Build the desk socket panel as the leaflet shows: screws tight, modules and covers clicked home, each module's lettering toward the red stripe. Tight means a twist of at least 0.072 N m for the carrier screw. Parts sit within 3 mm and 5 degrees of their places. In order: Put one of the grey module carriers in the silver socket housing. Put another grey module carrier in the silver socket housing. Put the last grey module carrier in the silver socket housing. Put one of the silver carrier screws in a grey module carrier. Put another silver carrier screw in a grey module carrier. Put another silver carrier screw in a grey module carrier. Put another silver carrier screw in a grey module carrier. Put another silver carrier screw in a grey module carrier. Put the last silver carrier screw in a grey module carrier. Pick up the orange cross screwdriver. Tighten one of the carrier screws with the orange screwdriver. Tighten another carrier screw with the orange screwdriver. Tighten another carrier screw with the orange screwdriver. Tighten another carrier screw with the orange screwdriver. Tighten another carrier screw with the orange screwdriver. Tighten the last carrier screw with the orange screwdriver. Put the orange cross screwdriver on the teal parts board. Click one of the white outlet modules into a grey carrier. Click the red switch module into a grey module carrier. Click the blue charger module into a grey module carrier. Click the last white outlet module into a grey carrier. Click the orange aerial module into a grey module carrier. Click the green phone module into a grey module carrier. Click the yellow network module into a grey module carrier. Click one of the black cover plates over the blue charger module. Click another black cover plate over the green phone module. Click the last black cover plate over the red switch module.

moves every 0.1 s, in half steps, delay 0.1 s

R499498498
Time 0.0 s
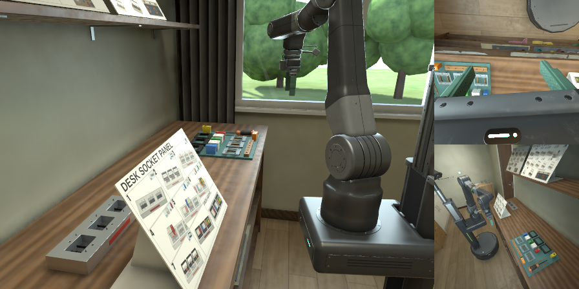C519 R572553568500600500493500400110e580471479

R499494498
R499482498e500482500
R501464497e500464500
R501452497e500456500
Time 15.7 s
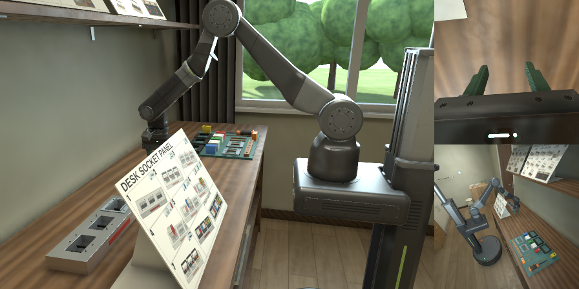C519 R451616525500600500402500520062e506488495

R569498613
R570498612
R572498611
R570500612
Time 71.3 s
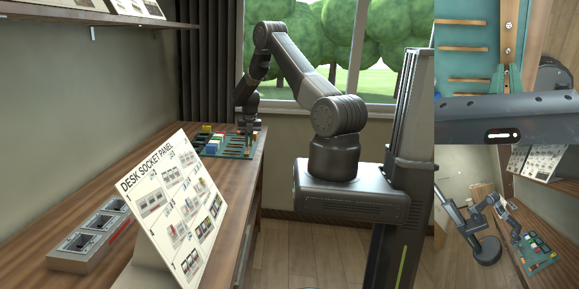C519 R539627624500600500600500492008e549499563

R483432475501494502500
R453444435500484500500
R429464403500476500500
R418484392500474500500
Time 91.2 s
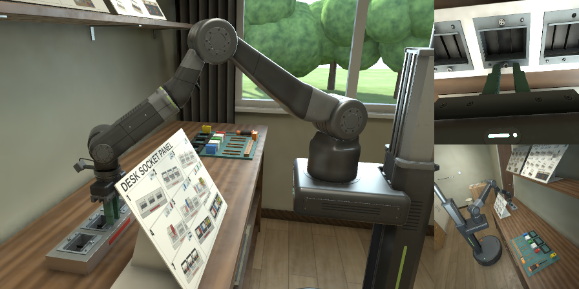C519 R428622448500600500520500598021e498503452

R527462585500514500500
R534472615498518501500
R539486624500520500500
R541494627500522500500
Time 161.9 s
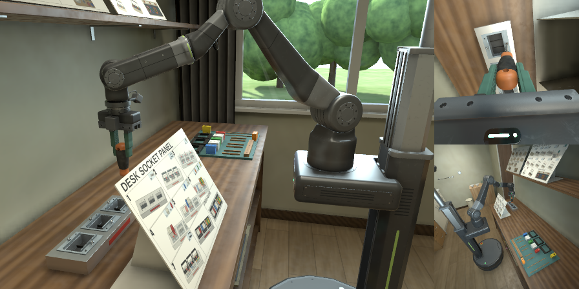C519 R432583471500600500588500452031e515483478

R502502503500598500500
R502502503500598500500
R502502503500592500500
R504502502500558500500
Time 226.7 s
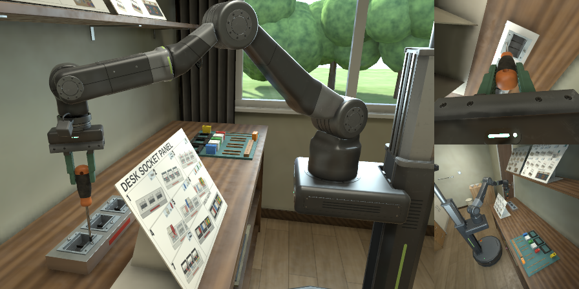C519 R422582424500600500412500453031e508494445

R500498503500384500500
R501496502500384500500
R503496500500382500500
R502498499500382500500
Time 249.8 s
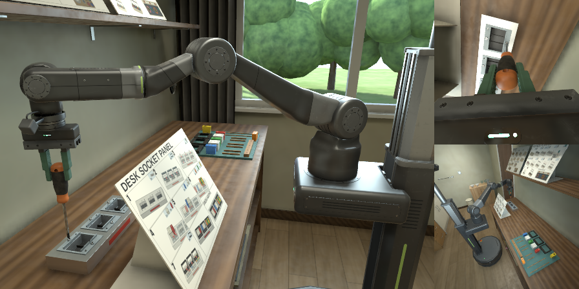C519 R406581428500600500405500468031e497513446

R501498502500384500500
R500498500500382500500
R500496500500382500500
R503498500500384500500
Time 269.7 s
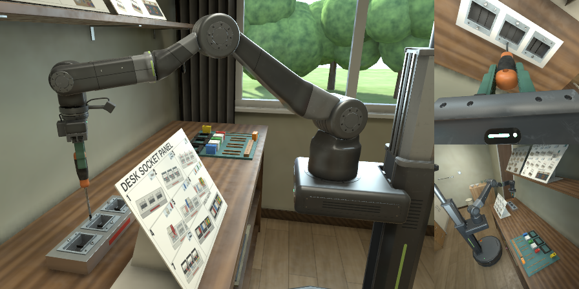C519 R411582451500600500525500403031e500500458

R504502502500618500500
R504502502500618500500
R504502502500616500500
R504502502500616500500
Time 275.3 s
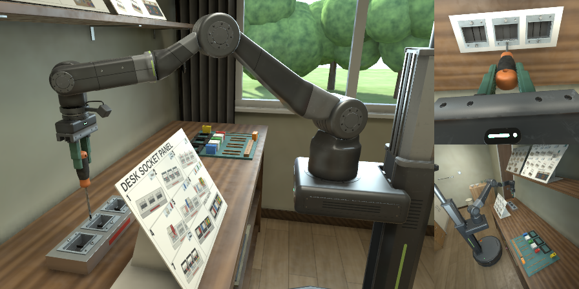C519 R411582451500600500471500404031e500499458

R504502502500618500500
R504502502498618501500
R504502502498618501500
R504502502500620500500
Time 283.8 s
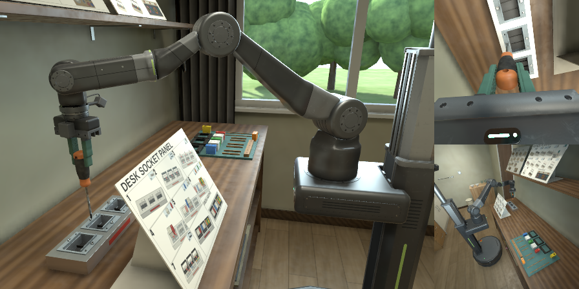C519 R411582451500600500599500485031e501499458

R503496500500382500500
R506498501500384500500
R506500501498392501500
R504504502498432501500
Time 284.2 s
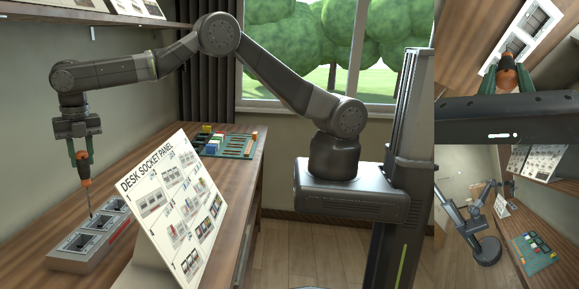C519 R411582451500600500582500558031e501499458

R502508503500484500500
R501506502500546500500
R501504502500594500500
R501502502500614500500
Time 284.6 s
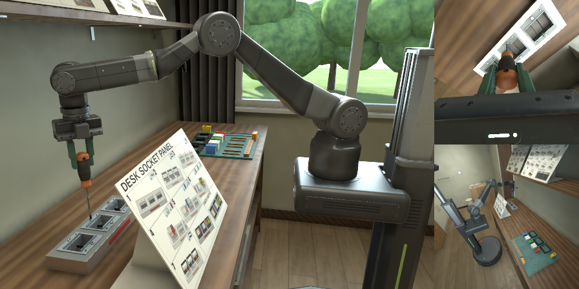C519 R411583451500600500585501553031e501499458

R501502502500618500500
R501502504500618500500
R501502504499618498500
R501502504499618498500
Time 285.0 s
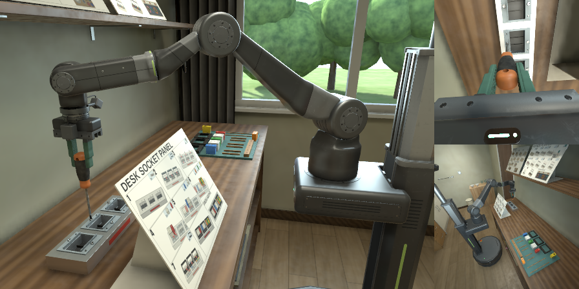C519 R411583451500600500595500469031e501499458

R502502503500618500500
R504502502500618500500
R502502503500618500500
R502502503500620500500
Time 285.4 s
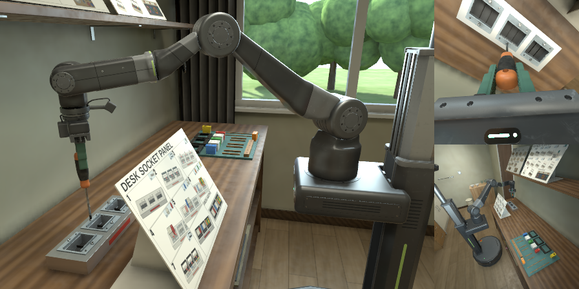C519 R411583451500600500536500407031e500499458

R502502503500620500500
R504502502500618500500
R504502502500618500500
R504502502500618500500
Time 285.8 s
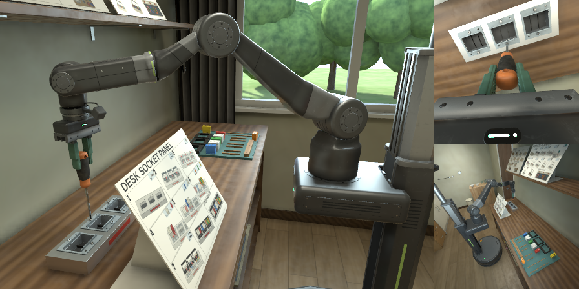C519 R411583451500600500441500419031e500499458

R504502502498618501500
R504502502498620501500
R504502502500620500500
R503502500500618500500
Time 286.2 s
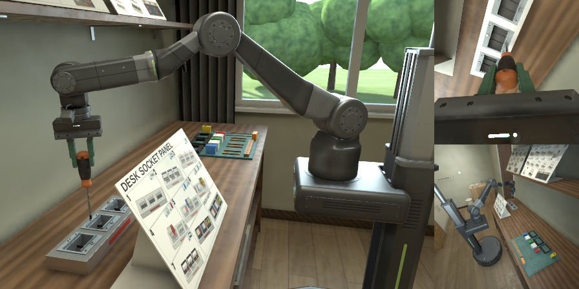C519 R411583452500600500401500484031e501499458

R503502500501618502500
R503502500501618502500
R503502500500610500500
R504502502500570500500
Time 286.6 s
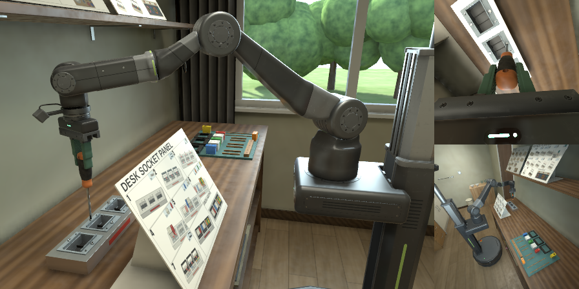C519 R412583451500600500425500566031e501499458

R504502502501526502500
hold
hold
R501496502
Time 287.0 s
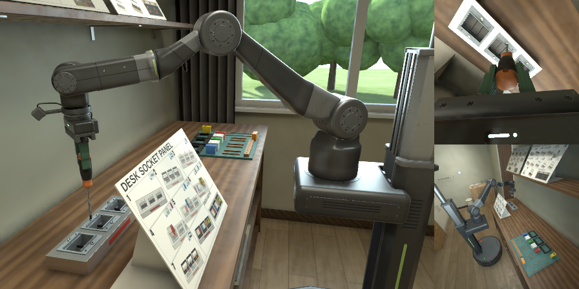C519 R412583451500600500440500580031e501498458

R502490503500492500500
R502490503500452500500
R501492504501408502500
R501496502501388502500
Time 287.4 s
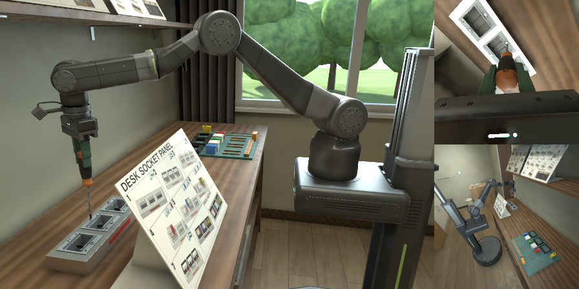C519 R412582451500600500422500562031e501498458

R501496502500384500500
R502498503500382500500
R501498504500384500500
R501496502500384500500
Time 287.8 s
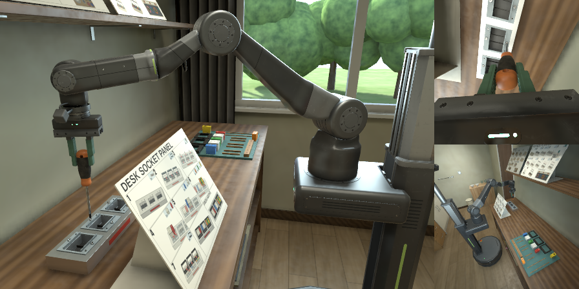C519 R411582452500600500405500468031e501498458

R501498502500384500500
R501498502500382500500
R500498500500382500500
R500498500500384500500
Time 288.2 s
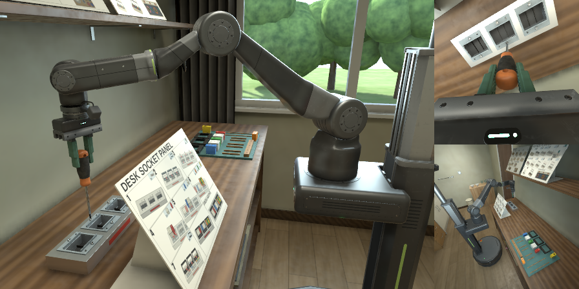C519 R411582452500600500455500411031e501498458

R502498499500384500500
R503496500500384500500
R503496500500382500500
R503498500501382502500
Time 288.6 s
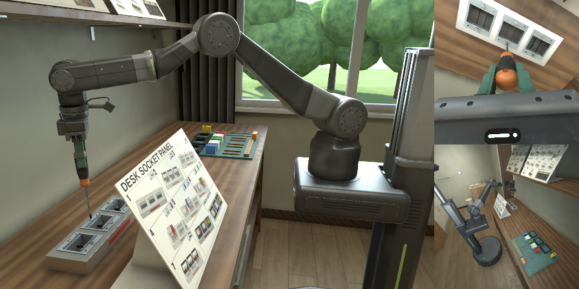C519 R411582451500600500541500409031e500499458

R503498500501384502500
R504498499500384500500
R504498499500384500500
R503498500500384500500
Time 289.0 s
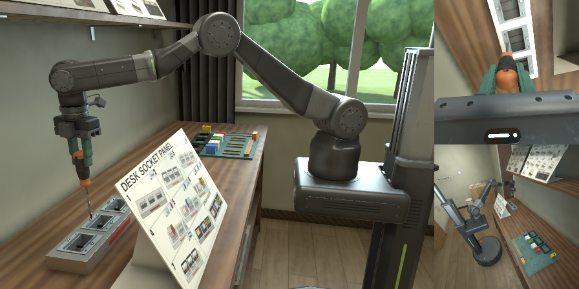C519 R411582451500600500599500485031e501499458

R503496500500382500500
R504496502500382500500
R504498502498392501500
R504504502498434501500
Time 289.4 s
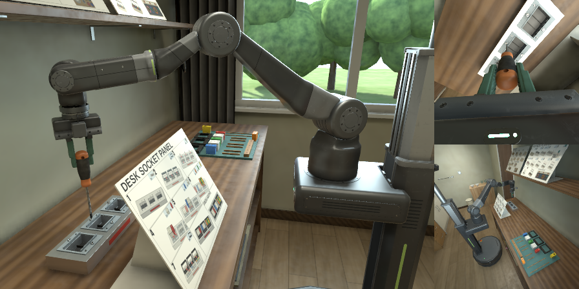C519 R411582451500600500576500565031e501499458

R504510502500484500500
R503506500500544500500
R501504502502594499500
R501502502502614499500
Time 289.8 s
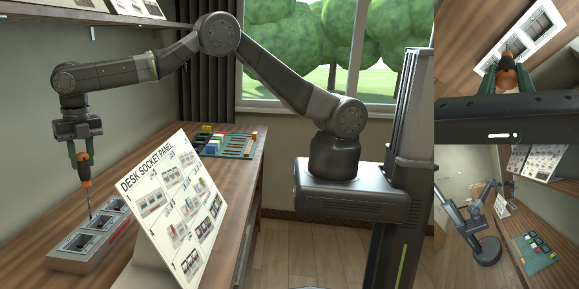C519 R411583451500600500584501554031e501499458

R502502503500618500500
R502502503500618500500
R501502504499618498500
R501502504499618498500
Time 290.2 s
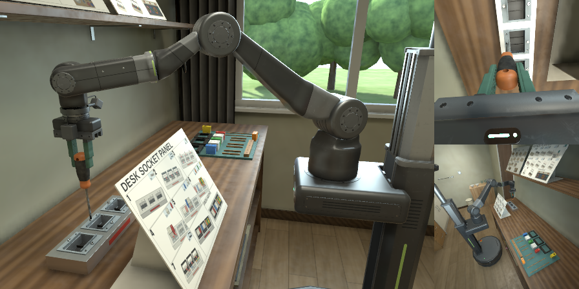C519 R411583451500600500591500459031e500499458

R502502503500620500500
R504502502500620500500
R502502503500618500500
R502502503500618500500
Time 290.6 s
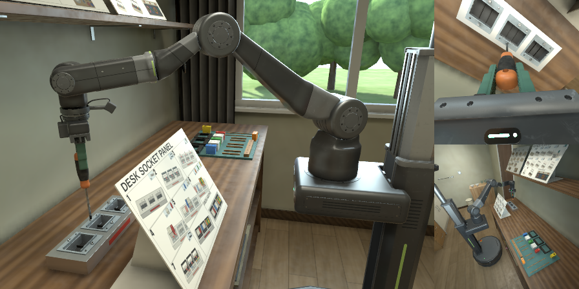C519 R411583451500600500536500407031e500499458

R502502503500618500500
R504502502500618500500
R504502502500620500500
R504502502500620500500
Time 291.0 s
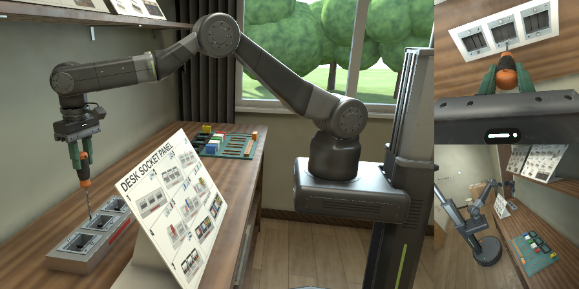C519 R411583451500600500450500413031e500499458

R504502502498618501500
R504502502498618501500
R504502502500618500500
R503502500500618500500
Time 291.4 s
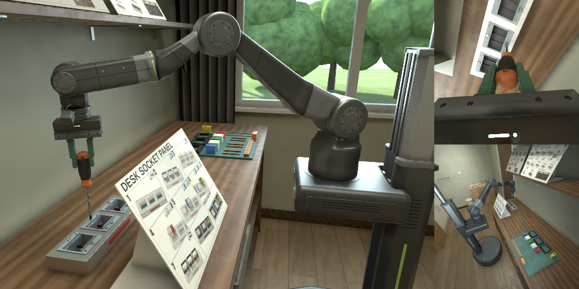C519 R411583451500600500401500484031e501499458

R503502500500620500500
R503502500501620502500
R503502500501610502500
R503502500501568502500
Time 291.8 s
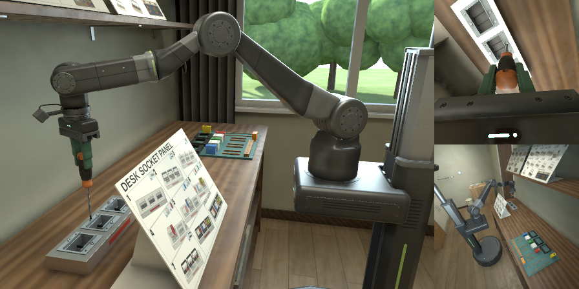C519 R412583451500600500425500566031e501499458

R502502503500526500500
hold
hold
R503496500
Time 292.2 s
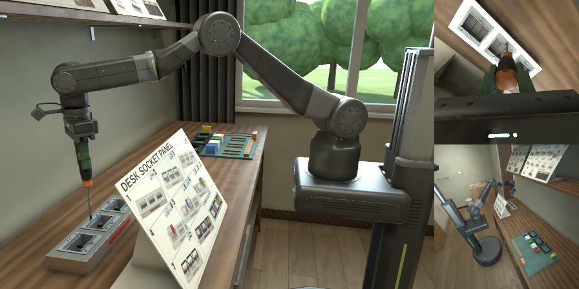C519 R412583451500600499440501580031e501499458

R503490500501492502500
R502488503501450502500
R502492503501408502500
R502496503500388500500
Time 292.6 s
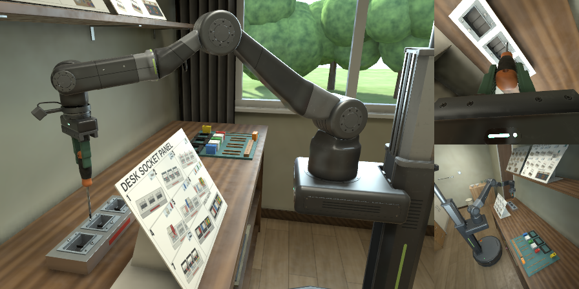C519 R412582451500600500421500562031e501498458

R502498503500384500500
R501498504500384500500
R500498503500384500500
R501498502500382500500
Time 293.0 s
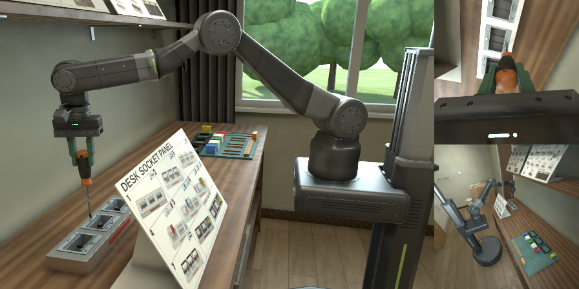C519 R411582452500600500402500479031e501498458

R501498502500382500500
R501496502500384500500
R500496500500384500500
R500498500500384500500
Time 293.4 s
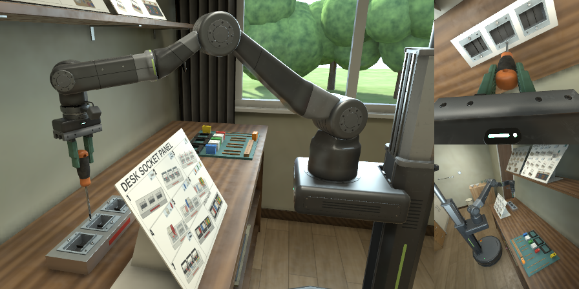C519 R411582452500600500455500411031e501499458

R502498499500384500500
R503498500500382500500
R503498500500382500500
R503498500501384502500
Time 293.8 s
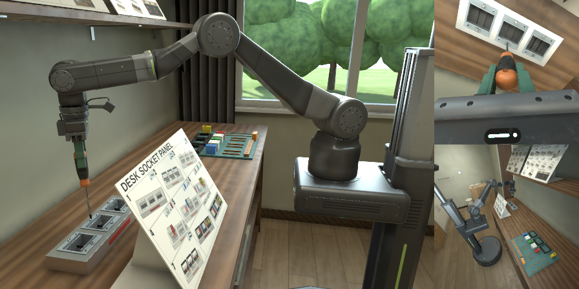C519 R411582451500600500541500409031e500499458

R503498500501384502500
R504496499500384500500
R504496499500382500500
R503498500500382500500
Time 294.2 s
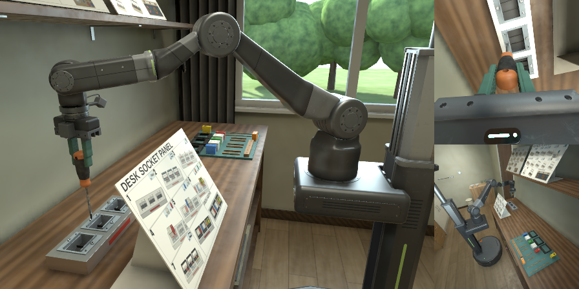C519 R411582451500600500597500474031e501499458

R503498500500384500500
R504498502500384500500
R504498502498392501500
R504502502498432501500
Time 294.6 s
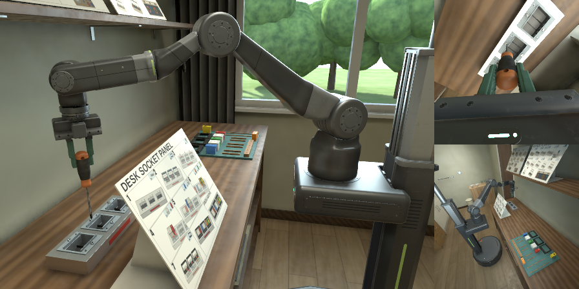C519 R411582451500600500582500558031e501499458

R504508502500482500500
R503506500500538500500
R501504502502578499500
R501502502502594499500
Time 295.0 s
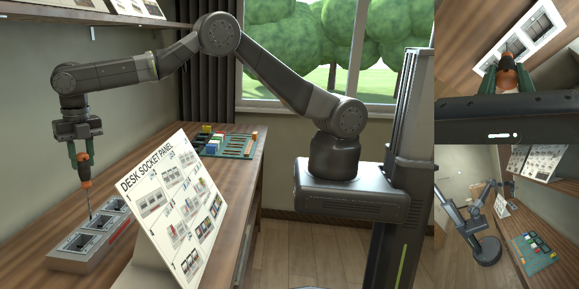C519 R411583451500600500582501557031e501499458

R502502503500598500500
R502502503500600500500
R502502503500600500500
R501502502500598500500
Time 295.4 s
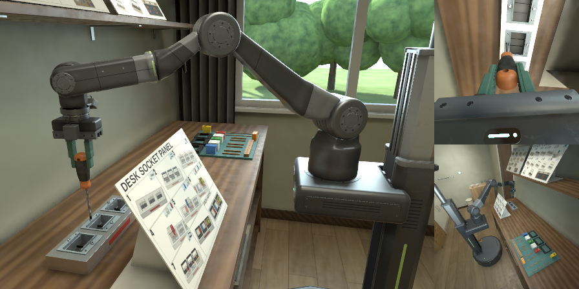C519 R411583451499600500599500486031e501499458

R502502503499598498500
R502502503499598498500
R502502503500600500500
R502502503500600500500
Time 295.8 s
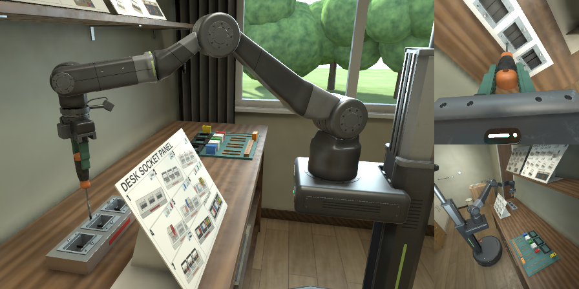C519 R411583451500600500564500423031e500499458

R502502503500592500500
R502502503500556500500
R501502502500520500500
hold
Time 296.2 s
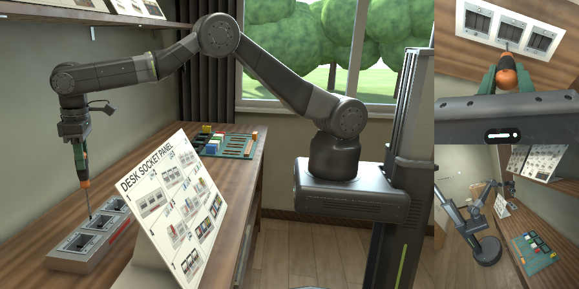C519 R411583451500600500516500401031e500499458

hold
R504502502500534500500
R504502502500568500500
R504502502500580500500
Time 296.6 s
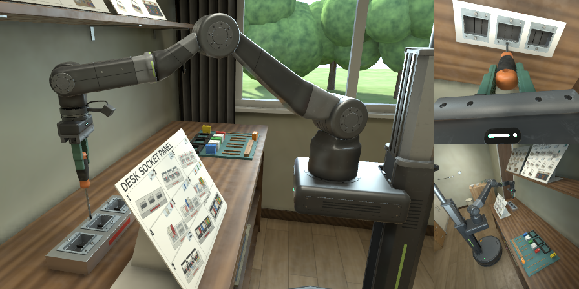C519 R411583451500600500498500400031e500500458

R502502503500576500500
R502502503500546500500
R502502503500516500500
hold
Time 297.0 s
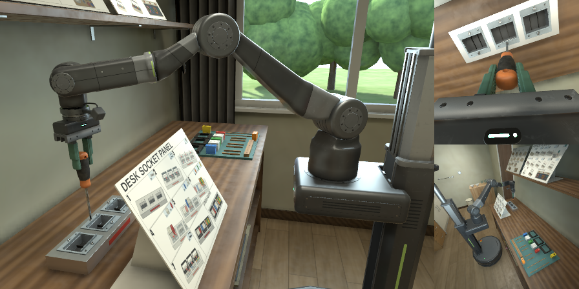C519 R411583451500600500457500410031e500500458

hold
R503502500500536500500
R504502502500570500500
R504502502500580500500
